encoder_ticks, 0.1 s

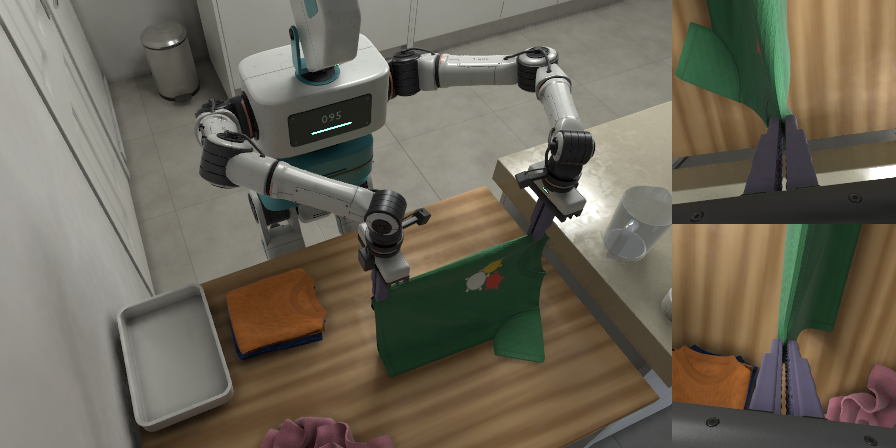R joints 119 9 -117 69 -55 82 -39, 525 -48 997, 0 0 -100, 100 1 0, 5. L joints 112 50 -103 80 -77 96 -61, 521 339 997, 1 0 -100, -100 -1 -1, 5. Torso joints 318. Base. Camera 1042 -337 1952, -59 22 -78, 38 93 -2
3401,2148,722,2835,1418,2983,1599,5,3322,2619,875,2957,1172,3140,1356,5,318,0,0,2048

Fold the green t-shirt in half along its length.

3403,2156,719,2864,1410,2965,1615,7,3316,2627,874,2973,1168,3132,1363,6,318,0,0,2048
